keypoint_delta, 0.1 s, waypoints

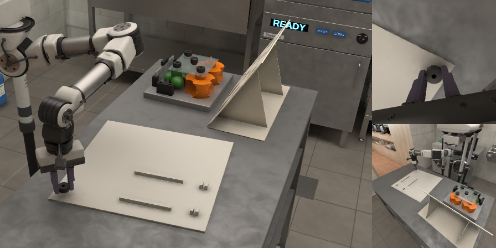R -277 845 1059, 1 100 0, -89 1 -45, 27. Base. Camera 1760, 3 52 86, 100 -5 0

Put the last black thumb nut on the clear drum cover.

R506478508474501488522500513 B500500500
